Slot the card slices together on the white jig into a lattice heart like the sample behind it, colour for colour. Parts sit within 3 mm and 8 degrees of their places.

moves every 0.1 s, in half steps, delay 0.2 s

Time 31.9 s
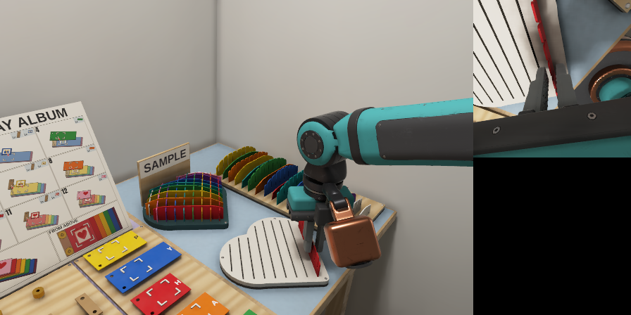C526 R544615385501600499600499507012

hold
R501486497
R501468497
R501438497
R499416503500502500500
R486420534500510500500
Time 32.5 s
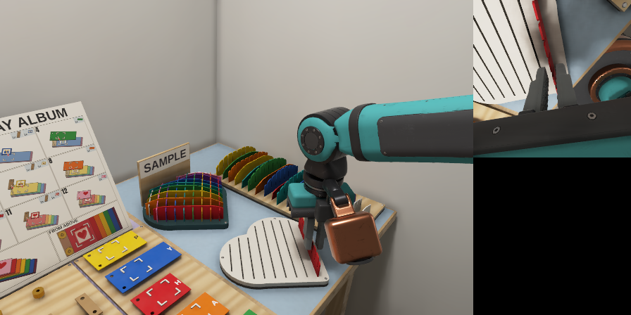C526 R544610385501600499600499507012

R472440571500520500500
R460470605500528500500
R453488617500532500500
R453498622502532499500
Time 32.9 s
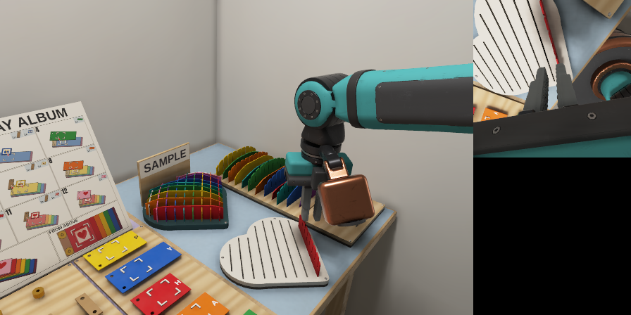C526 R540599395501600499600499497012

R453502622503532501500
R454502624503532501500
R456500623503532501500
R454500624503532501500
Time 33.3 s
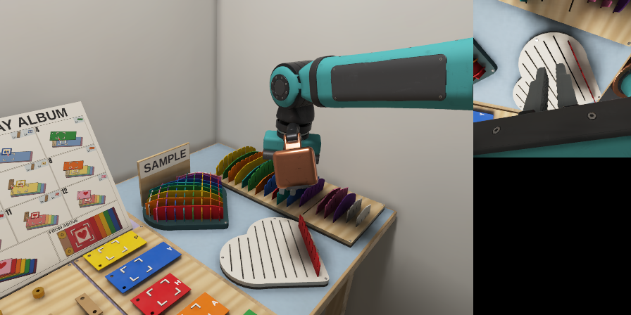C526 R532599417501600499597499477012

R455500621503532501500
R456500623503532501500
R456500623503532501500
R454500624503532501500
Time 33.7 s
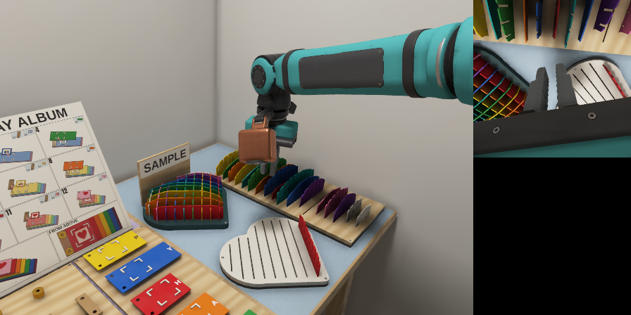C526 R523599439501600499591499458012

R454502619501532502500
R458504613501530502500
R465510600500526500500
R477518568502516499500
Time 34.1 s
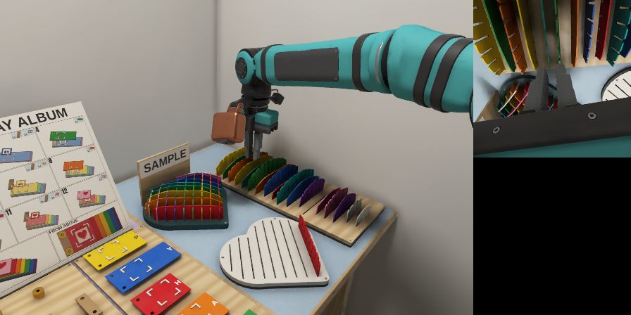C526 R515600461500600499581499441012

R487524536503508501500
R497516508503502501500
R500504500
hold
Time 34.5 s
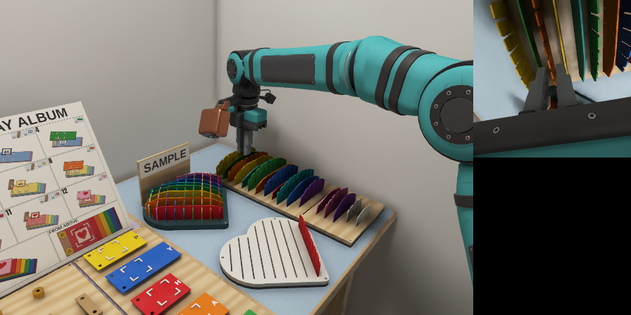C526 R512604470500600500576500435012

hold
R501506497
R501516497
R502532499
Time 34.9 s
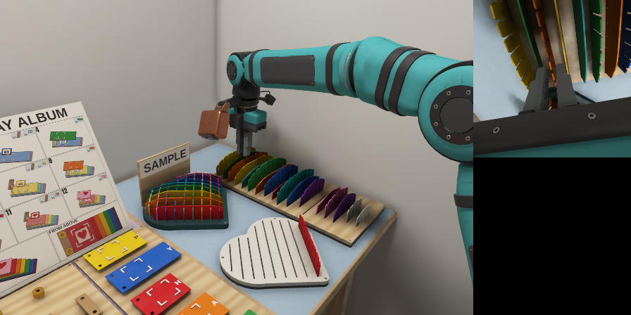C526 R512604471500600500576500435012

R502542499
R504540498
R503530496
hold
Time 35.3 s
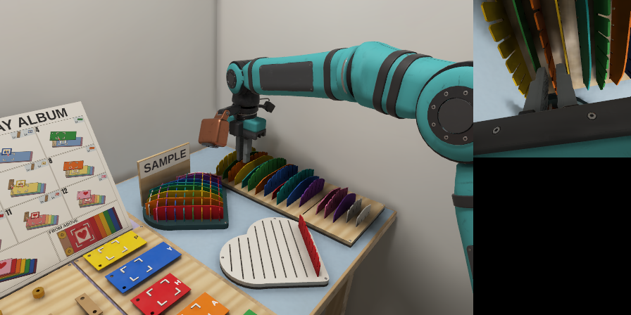C526 R512611471500600500576500435012

R502504499
hold
R502498499500500500488
hold
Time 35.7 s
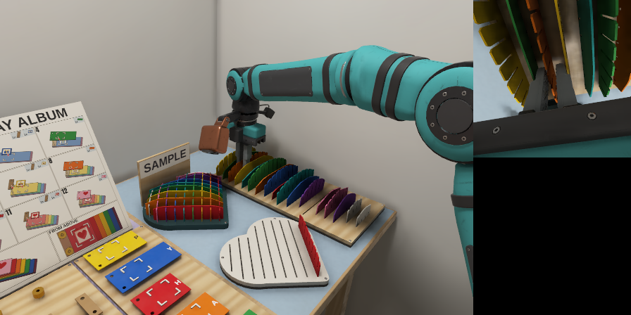C526 R512614470500600500576500435012

hold
hold
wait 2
R502482499
R502464499
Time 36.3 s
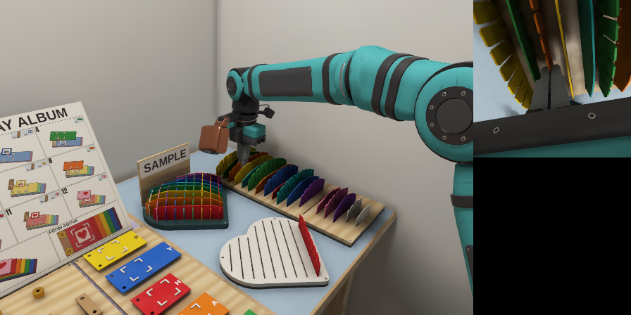C526 R512614471500600500576500435001

R501432497
R503406494
R508390477502496499500
R518394452502488499500
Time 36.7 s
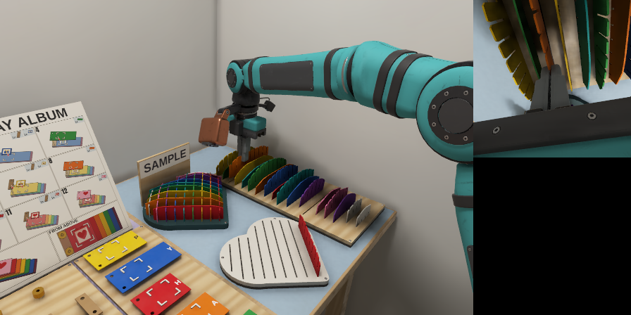C526 R512604470500600500576500435001

R529428417503478501500
R538464392503470501500
R545490375502466499500
R546496369504466498500
